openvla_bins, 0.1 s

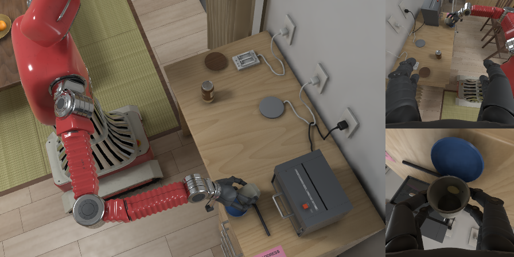R 189 233 1410, 77 19 61, -42 -57 71, 51, tips 19 -35 147, 18 32 146, -18 33 146, -18 -36 146. L -142 -484 1369, 34 90 29, -90 40 -19, 126, tips 18 74 147, 18 -74 147, -18 -74 147, -18 74 147. Camera 2160, -6 -44 -90

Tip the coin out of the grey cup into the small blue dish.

129 130 127 142 135 137 74 128 128 128 128 128 128 128 128 128 128 128 128 128 128 128 128 128 128 255 128 128 128 128 128 128 128 128 128 128 128 128
